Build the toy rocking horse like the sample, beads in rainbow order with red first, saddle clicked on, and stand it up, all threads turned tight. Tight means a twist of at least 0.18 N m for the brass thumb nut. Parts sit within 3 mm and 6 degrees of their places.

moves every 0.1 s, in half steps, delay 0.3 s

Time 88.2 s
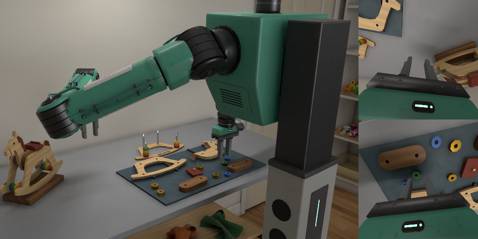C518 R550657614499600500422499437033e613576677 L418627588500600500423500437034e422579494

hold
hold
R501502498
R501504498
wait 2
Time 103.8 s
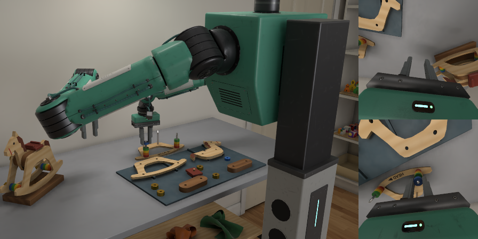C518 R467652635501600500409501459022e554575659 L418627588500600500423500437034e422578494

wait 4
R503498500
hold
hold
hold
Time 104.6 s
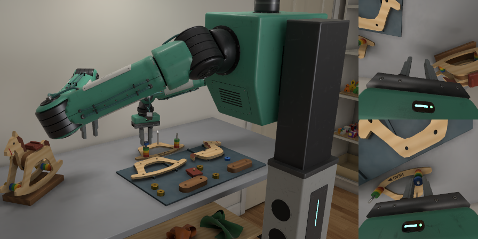C518 R467653635501600500409501459022e554575660 L418627588500600500423500437034e422578494

R503510500
R503518500
R503520500
R502516501499500502512
hold
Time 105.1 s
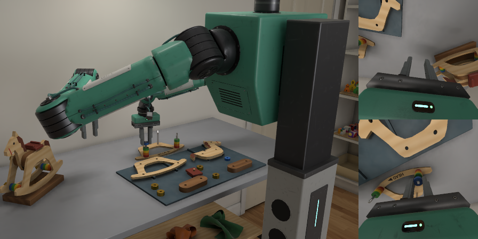C518 R467654635501600500409501459022e554576659 L418627588500600500423500437034e422578494

R503504500
hold
hold
hold
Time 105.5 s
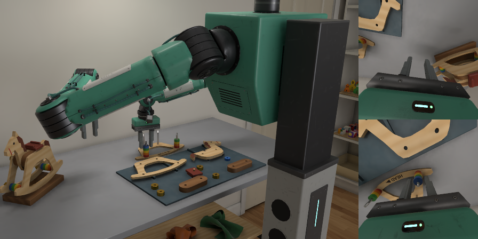C518 R467656635500600500409500459034e554577659 L418627588500600500423500437034e422578494

R506494492
R511484483
R526478467
R545478454500498500500
R574486459500496500500
R598494474500492500500
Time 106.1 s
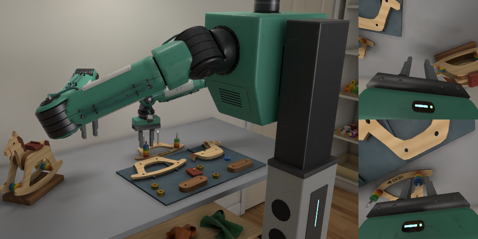C518 R468654632500600500409500459034e555576660 L418627588500600500423500437034e422578494

R619504490500490500500e584504544
R626508500500490500500
R632512503498490499500
R630512504498488499500
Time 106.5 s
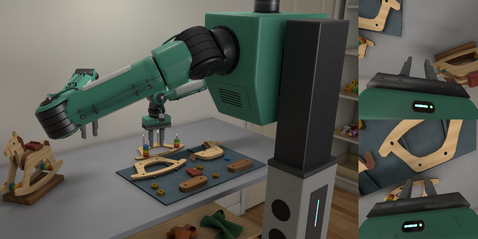C518 R482651625500600500410500456034e563576665 L418627588500600500423500437034e422578494

R630514504501488498500
R630512504501488498500
R630512504498488499500
R629512503498488499500
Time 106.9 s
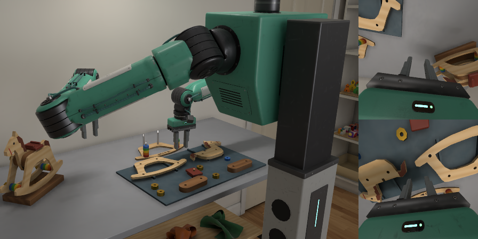C518 R511653626500600500415500448034e589576675 L418627588500600500423500437034e422578494

R624512502500490500500
R616512503501490498500
R589510503501492498500
R557506501498494499500
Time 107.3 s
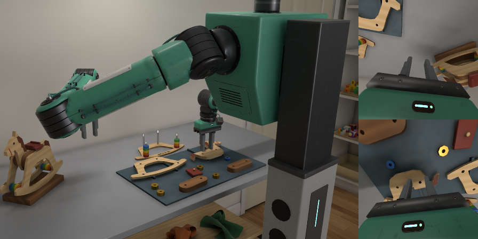C518 R538655626500600500419500441034e613573678 L418627588500600500423500437034e422578494

R528504499
hold
hold
hold
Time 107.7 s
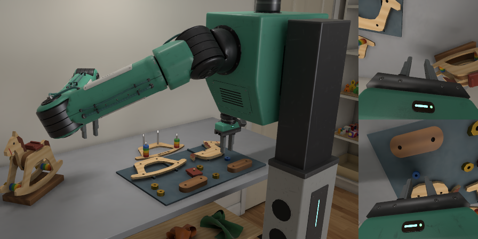C518 R554656627500600499422500437034e625571678 L418627588500600500423500437034e422578494

hold
hold
R500502500
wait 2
R501502498
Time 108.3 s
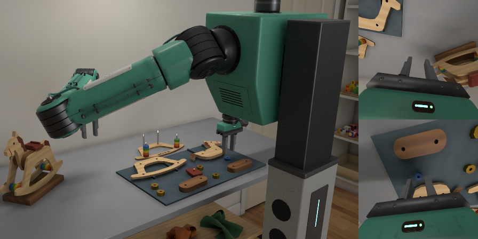C518 R554657627500600499422500437034e625571678 L418627588500600500423500437034e422578494

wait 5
R500510500
R500518500
R502526501
R500532503502500501500
R500534500
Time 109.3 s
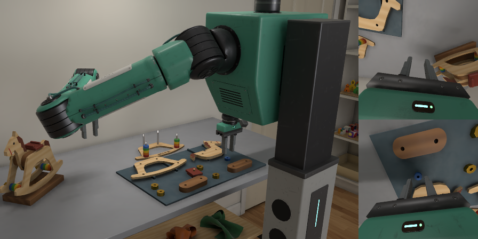C518 R554658627501600499422500437034e625572678 L418627588500600500423500437034e422578494

R501528498
R501520498
R501514498
R501508498
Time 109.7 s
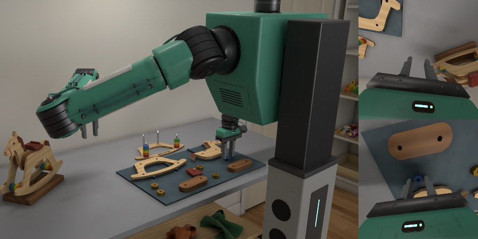C518 R554664627500600500422500437034e624575677 L418627588500600500423500437034e422578494

hold
hold
R503500500500500500480
hold
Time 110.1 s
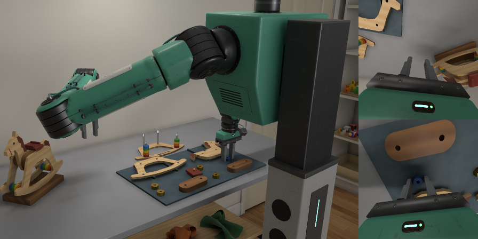C518 R554666627500600500422500437034e624575676 L418627588500600500423500437034e422578494

hold
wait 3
R501490498
R497476500
R483458509
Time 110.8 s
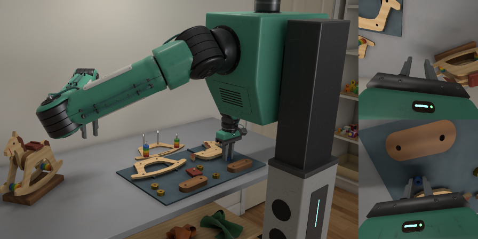C518 R554666627500600500422500437023e624575677 L418627588500600500423500437034e422578494

R465446523
R436448541
R411456557
R393460567
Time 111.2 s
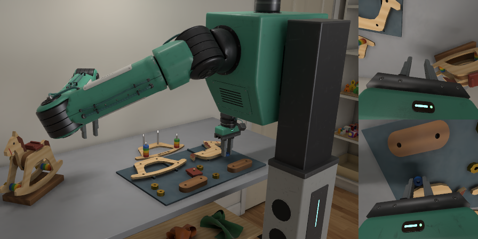C518 R552659629500600500422500437023e624573677 L418627588500600500423500437034e422578494

R389462569e420468512
R391468570
R391472570
R393484567
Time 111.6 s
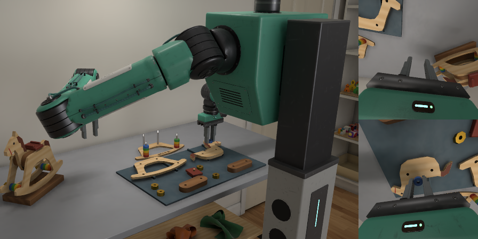C518 R530649643501600499422500437023e609566681 L418627588500600500423500437034e422578494

R401494563
R424502550
R450502532
R479504514
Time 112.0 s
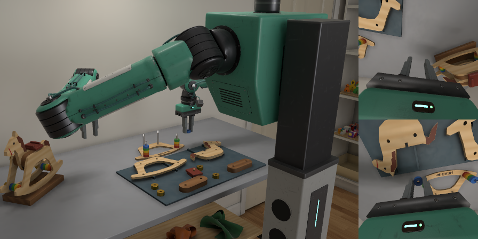C518 R507645657501600499422500437023e593564680 L418627588500600500423500437034e422578494

R496502505502500501500
hold
hold
hold
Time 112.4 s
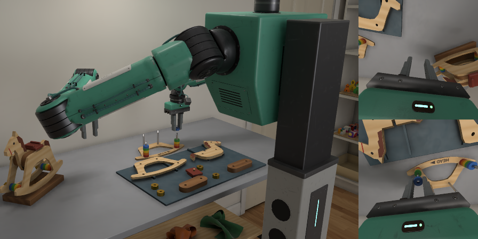C518 R500645661500600500422500437023e587564679 L418627588500600500423500437034e422578494

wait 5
R501504498
R501506498
R502512497
R504516498
R503520500
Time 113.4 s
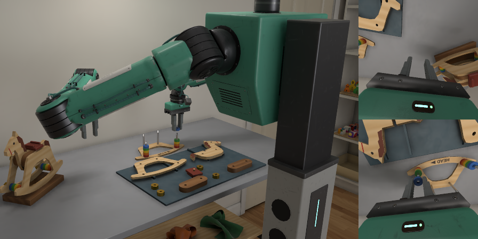C518 R500646661500600500422500437023e587564679 L418627588500600500423500437034e422578494

R503520500
R501520498
R503518500
R503514500
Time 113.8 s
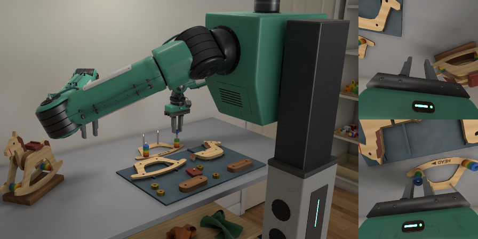C518 R500649661500600500422500437023e587566678 L418627588500600500423500437034e422578494

R503510500
hold
hold
hold
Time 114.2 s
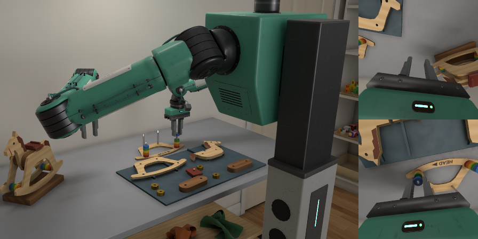C518 R500652661500600500422500437023e587567678 L418627588500600500423500437034e422578494

R501508498
R501518498
R503520500
R503516500500500500512
hold
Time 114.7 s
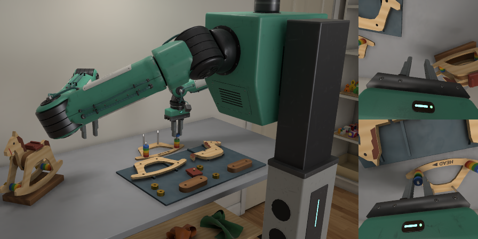C518 R500653661500600500422500437023e586568678 L418627588500600500423500437034e422578494

R501504498
hold
hold
hold
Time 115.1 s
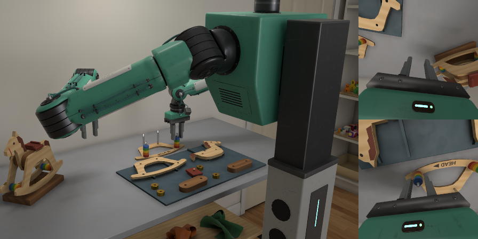C518 R500656661501600500422501437033e586569677 L418627588500600500423500437034e422578494

R508494493
R516484482
R529480459500504500500
R538480434500512500500
R538488408500530500500
R529498386500546500522
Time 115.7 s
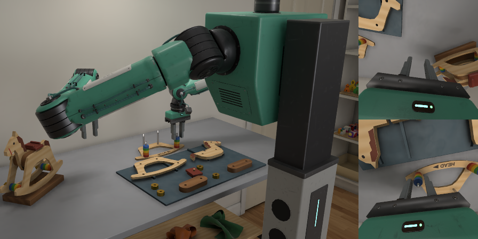C518 R502654659500600500422500437033e588568678 L418627588500600500423500437034e422578494

R522506373500558500500
R517506369500564500500
R515506368500566500500
R517508367499568502500
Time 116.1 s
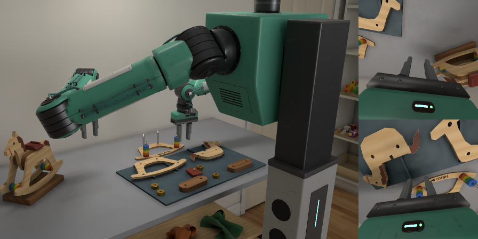C518 R508652642500600500412501453033e589570677 L418627588500600500423500437034e422578494

R517508367499568502500
R517508367497568500500
R514508367500568500500
R514508370500568500500
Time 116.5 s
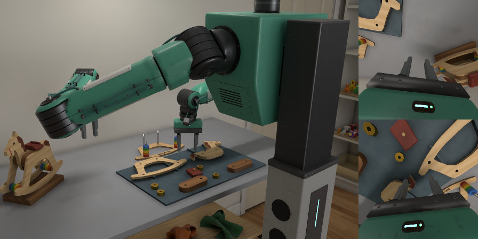C518 R512653611500600500400500504055e581585668 L418627588500600500423500437034e422578494

R515506373500566500500
R514506383499560502500
R513506411500546500500
R509506442500530500500
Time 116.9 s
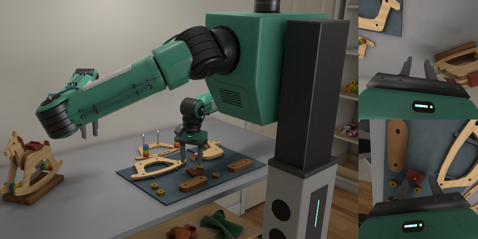C518 R514654584501600500414501550055e572601653 L418627588500600500423500437034e422579494

R506504472500516500500
hold
hold
hold
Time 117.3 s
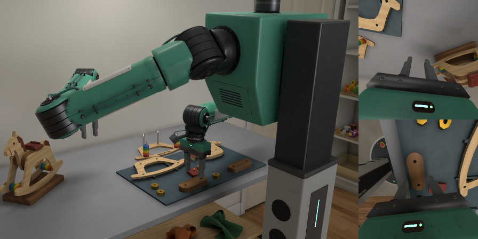C518 R516655567501600500432500573055e569609642 L418627588500600500423500437034e422579494

hold
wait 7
R502510501
R499520502
R499532502
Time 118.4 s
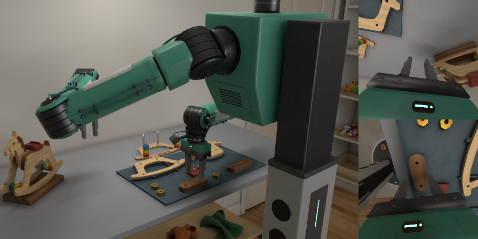C518 R516655567501600500433500574055e569609642 L418627588500600500423500437034e422579494

R499538502499498502500
R499538502
R502534501
R503526500
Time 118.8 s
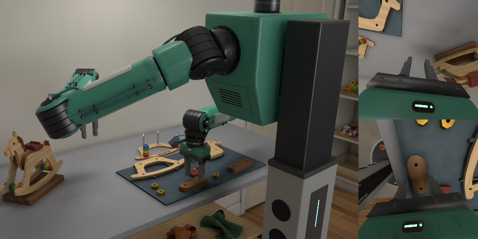C518 R516660567501600500432500574055e570610642 L418627588500600500423500437034e422579494

R503516500
hold
hold
R503502500500500500481
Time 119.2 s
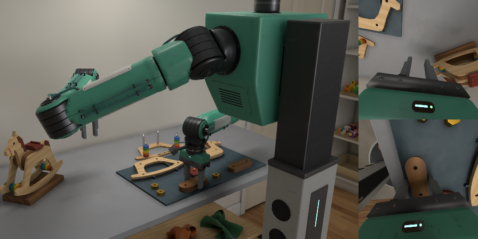C518 R515665567500600500432500573055e571611641 L418627588500600500423500437034e422579494

hold
hold
hold
hold
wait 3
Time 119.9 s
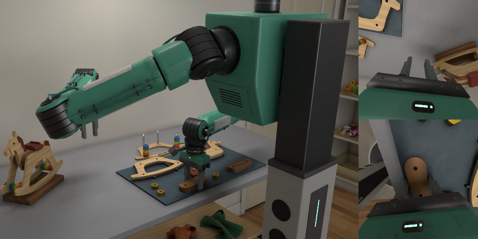C518 R515666567501600500432501573046e571611641 L418627588500600500423500437034e422579494

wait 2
R502488501
R500474503
R494460518
R484452541500502500500
R468456574
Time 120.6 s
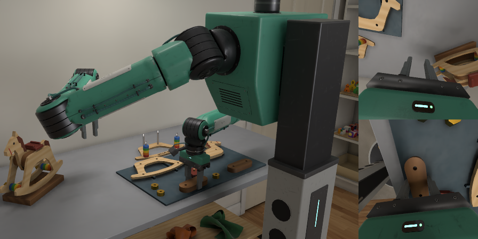C518 R515664567500600500432500573046e571610642 L418627588500600500423500437034e422579494

R457466598500502500500e509458550
R450474615e513456553
R446476620500502500500
R445476621502502501500
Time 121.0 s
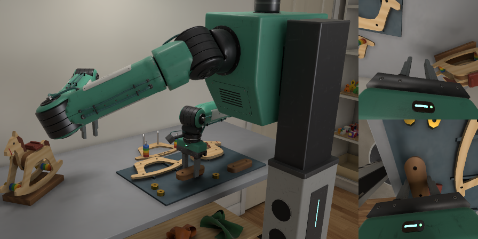C518 R512656575500600500433501574046e570606647 L418627588500600500423500437034e422579494

R446476623502502501500
R446478623502502501500
R446478623
R446480623502502501500
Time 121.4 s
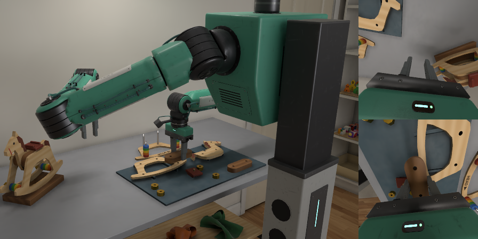C518 R499650603501600500434501575046e573594660 L418627588500600500423500437034e422579494

R446484623500504500500
R446492623
R445498621500502503500
R447502618502502501500e470478497
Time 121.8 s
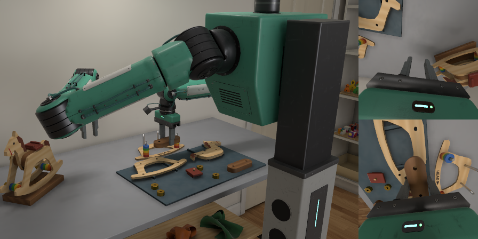C518 R488646626501600500435500576046e573587664 L418627588500600500423500437034e422579494

R452504609502502501500
R464504583
R477504556
R491502526
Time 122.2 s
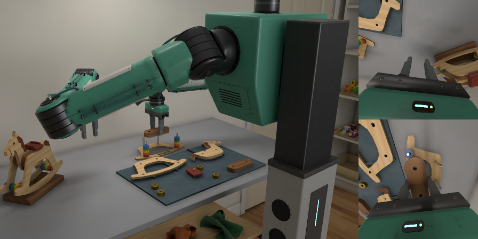C518 R475645654501600499436501577046e566581665 L418627588500600500423500437034e422579494

hold
hold
hold
hold
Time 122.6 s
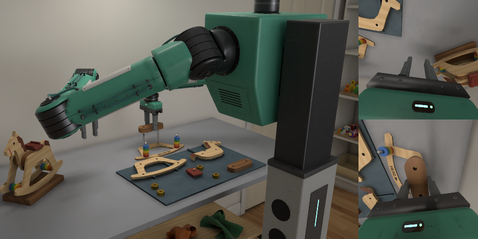C518 R471645664501600500437501577046e563579664 L418627588500600500423500437034e422579494

hold
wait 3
R501504498
R501508498
R501516498
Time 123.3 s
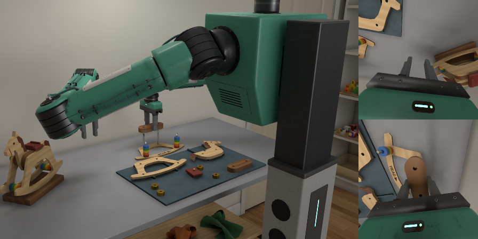C518 R471646664500600500437500577046e563579664 L418627588500600500423500437034e422579494

R501520498
R501524498
R503522500
R503518500
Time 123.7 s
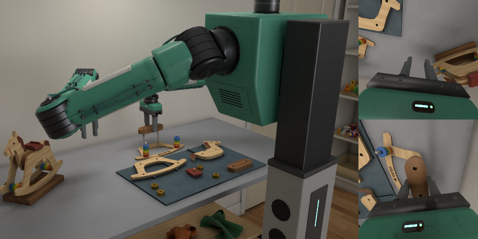C518 R471648664501600500437500577046e563580663 L418627588500600500423500437034e422579494

R503510500
R503506500
hold
hold
